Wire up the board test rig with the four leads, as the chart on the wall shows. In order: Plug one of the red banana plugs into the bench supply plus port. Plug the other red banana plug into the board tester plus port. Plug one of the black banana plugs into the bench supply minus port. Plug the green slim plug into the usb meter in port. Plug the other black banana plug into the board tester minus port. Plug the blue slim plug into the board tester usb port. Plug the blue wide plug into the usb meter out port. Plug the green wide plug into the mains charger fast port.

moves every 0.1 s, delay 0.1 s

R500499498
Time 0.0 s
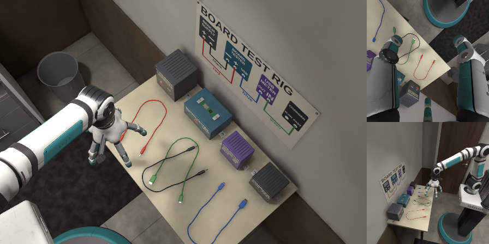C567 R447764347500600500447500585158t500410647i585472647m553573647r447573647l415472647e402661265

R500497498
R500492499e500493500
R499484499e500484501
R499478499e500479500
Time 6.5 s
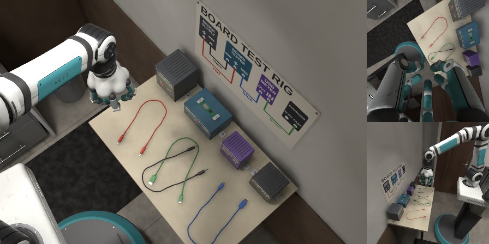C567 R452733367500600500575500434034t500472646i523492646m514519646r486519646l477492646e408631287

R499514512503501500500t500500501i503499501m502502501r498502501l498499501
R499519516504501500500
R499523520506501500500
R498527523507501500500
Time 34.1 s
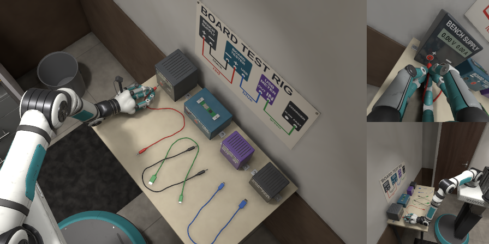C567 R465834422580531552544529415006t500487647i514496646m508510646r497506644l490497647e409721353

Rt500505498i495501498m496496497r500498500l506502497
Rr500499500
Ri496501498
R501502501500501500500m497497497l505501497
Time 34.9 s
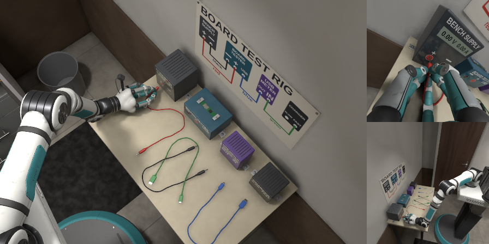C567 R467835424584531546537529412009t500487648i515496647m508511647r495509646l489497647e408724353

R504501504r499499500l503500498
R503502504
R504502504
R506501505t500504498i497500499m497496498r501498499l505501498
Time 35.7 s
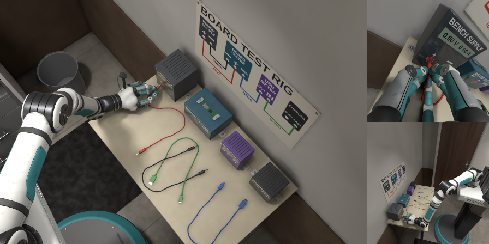C567 R468835425584531545537529412008t500488647i514497646m507511647r494509646l489498647e409725353

Ri497500499m498496498r501497499
Rt500503499m498497498l504500498
R503500503i498499499r500498499
R502500502
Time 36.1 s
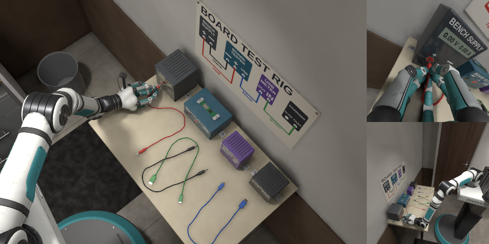C567 R468835425584531545537529412009t500488647i514497646m508511647r494510646l489498647e409725353

R501499502t500502499i498499500r500498500
R501498502m499497499l503500499
R501500503
R501502505
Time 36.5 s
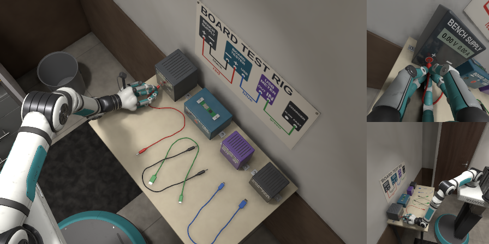C567 R468835425584531545537529412009t500487647i514497647m508511648r494510646l488498648e409725353

R501503504l504500498
R502503503
R503503502
R503503501
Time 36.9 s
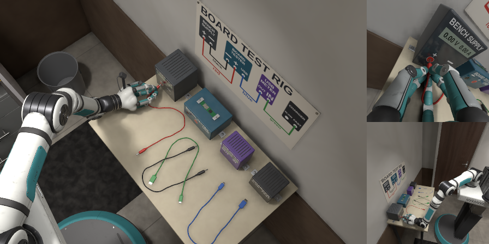C567 R468835425584531545537529412009t500487647i514497647m508511648r494510647l489497648e409726353

R504502500
R504501500
R504500500
R503498501
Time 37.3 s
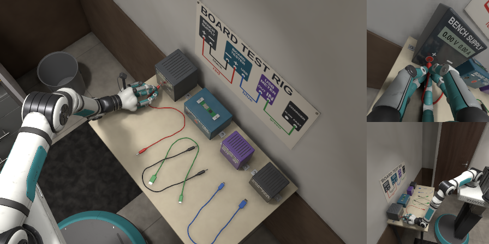C567 R468835424584531545537529412009t500487648i514496647m508511648r494509647l489497647e409725353

R502498503
R501499505
R501501505
R502502504
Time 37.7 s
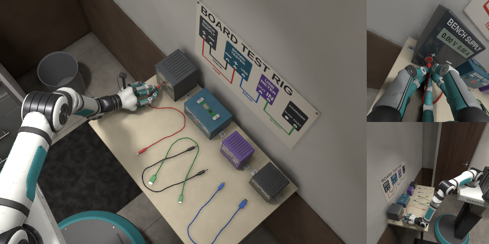C567 R468835425584531545537529412009t500487647i514496647m508511648r494510647l488497647e409725353

R504502504
R505501505
hold
hold
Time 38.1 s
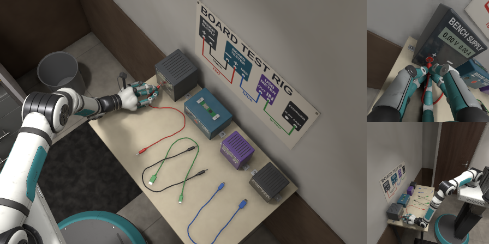C567 R468835425584531545537529412009t500487647i514497647m508511648r494510647l488497647e409725353

hold
R503500503
R501500502
R499501500
R497501499
R495501497
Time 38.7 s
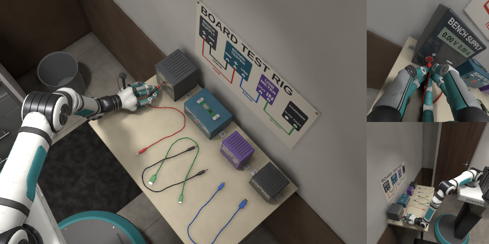C567 R468835424584531545537529412009t500487648i515496647m509511648r494509647l488497647e409725353

R493501495
R494502496
R497502499
R499502500
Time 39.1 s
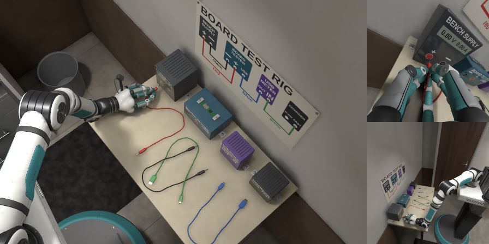C567 R465835423584530545537529412009t500487648i515496647m509511648r494509647l488497648e407724353

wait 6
R500502501
hold
hold
R501500503498502504500
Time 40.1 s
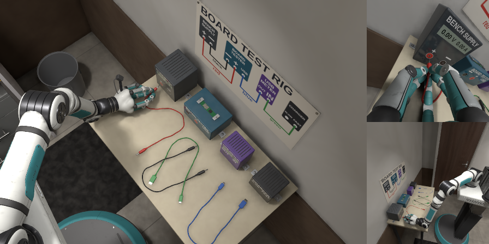C567 R465835422584530545537529412009t500487648i515496647m509511648r494509647l488497647e407724353

R501497504496503507500
R502495506496504508500
R502496505496504508500
R501498504
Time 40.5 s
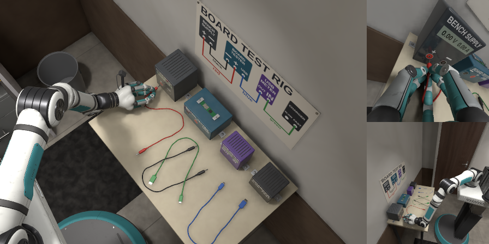C567 R466834424582542539529528408009t500487648i515496647m509511648r494509647l488497648e408718353

R500500502499501502500
R500501502
hold
hold
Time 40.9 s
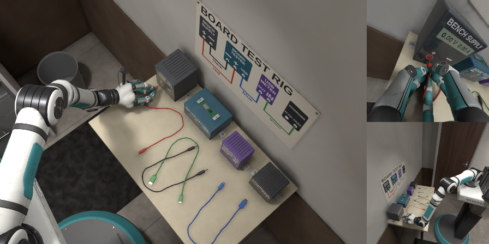C567 R466833424582544538528528408009t500487648i515496647m509511648r494509647l488497648e408717353

R502502500500497500500
R503502500500494500500
R504502501500495500500
R504502503
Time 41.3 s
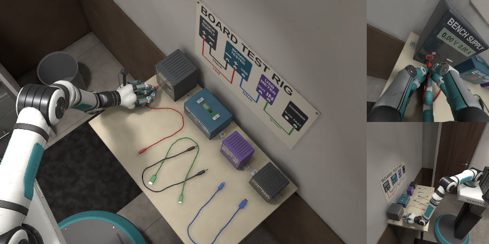C567 R467834424579544542533528410009t500487648i515496647m509511648r494509647l488497648e410716353

R503502503
R503501504
R504501505
R505501505
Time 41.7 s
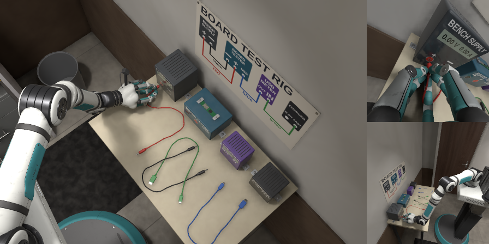C567 R468834425579544543533528410009t500487648i515496647m508511648r494509647l488497648e410716353

R504501504
hold
hold
R505501505t500506497i494501497m495494496r503494497l508502496
R507501507t500510495i488503493m492489492r507490493l514503492
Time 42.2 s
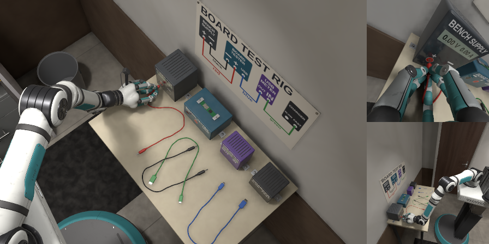C567 R468834425579544542533528410009t500488647i514497647m508511648r494510647l488497648e411717353

R509501509t500514492i482504489m489483487r511484488l520505487
R511501510t500514492i481504489m489482487r511483487l521505486
R512501510i481504488m489482487r512483487l521505486
R513502512t500514491i480504487m488481486r512482486l522505485
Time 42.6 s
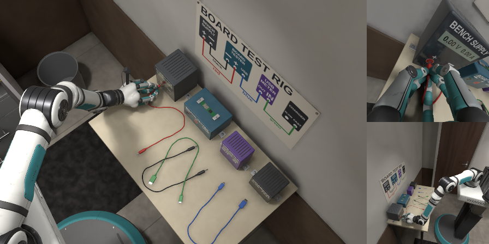C567 R469834426579544543533528410007t500490646i514498646m506511647r494510646l489499647e411718353

R515502513t500514491i479504487l523505485
R517502514t500515491i478504487m488479485r514480485l524505484
R517502514500500500500t500516489i475505484m486477481r516477482l527505481
Rt500517489i473503483m486475480r517476481l528505480
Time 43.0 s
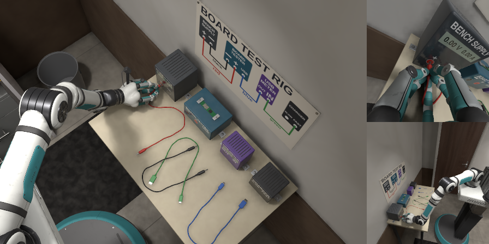C567 R469834426579544542533527410008t500491645i515501645m505512647r493511646l489500646e412719353

Rt500517489r517476480
R516502513t500518488i471502481m485474478r519475478l529505478
Rm486472478
Rt500515490i471498482m488470477r522476477l529507477
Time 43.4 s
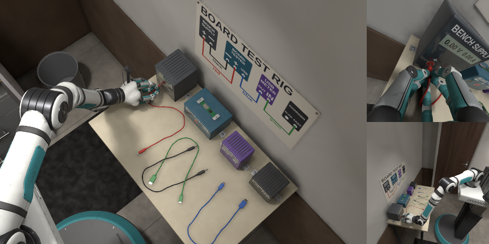C567 R470834428579543543534527410006t500495642i514507643m500516646r490508646l491499646e412719353

Rt500517489i469498479m487467474r524474473l532509474
R515504508m487466473r524473472l532509473
R517504509
R517504509
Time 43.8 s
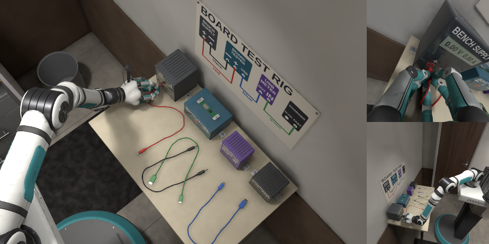C567 R470834428579543543534527410007t500496642i513508643m499516646r489508647l491498646e412719353

hold
Rt500516490i470497480m489466474r524474473l531508474
hold
Rt500515490i471497481m489467475r524474474
R517505509
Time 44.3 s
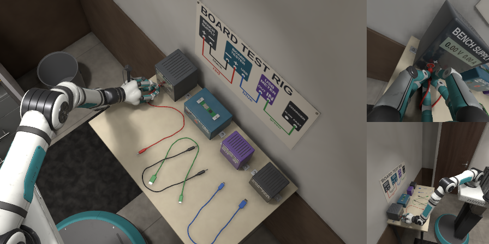C567 R470833428579543543534527410007t500496642i513509642m499516646r489508647l491498646e412719353

R519505510r523475474l530508475
R519505510
R518505509
hold
